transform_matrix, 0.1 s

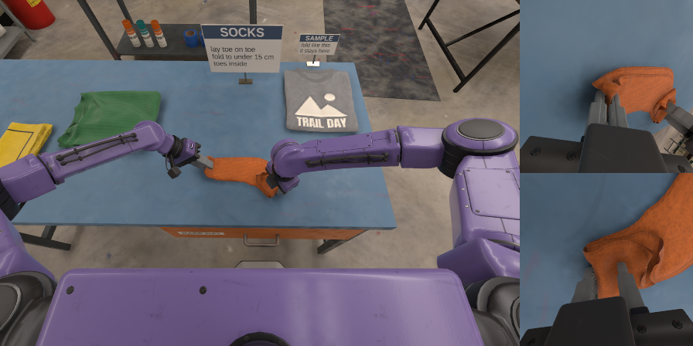R 412 -57 857, 9 6 -99, 81 58 11, 30. L 485 176 864, 2 -58 -81, 4 -81 58, 7. Base. Head 0 63. Camera 113 1 1536, 45 0 -89, 0 -100 0
right matrix: -0.579 0.810 0.087 0.412 0.815 0.576 0.062 -0.057 0.000 0.107 -0.994 0.857; gripper: 0.030
left matrix: 0.999 0.036 0.024 0.485 0.043 -0.814 -0.580 0.176 -0.001 0.580 -0.815 0.864; gripper: 0.007
base: 0.000 0.000 0.000
head: 0.000 1.100

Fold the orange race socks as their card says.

right matrix: -0.580 0.811 0.080 0.414 0.815 0.576 0.061 -0.056 0.003 0.100 -0.995 0.854; gripper: 0.024
left matrix: 0.999 0.037 0.023 0.485 0.043 -0.813 -0.580 0.176 -0.003 0.581 -0.814 0.863; gripper: 0.004
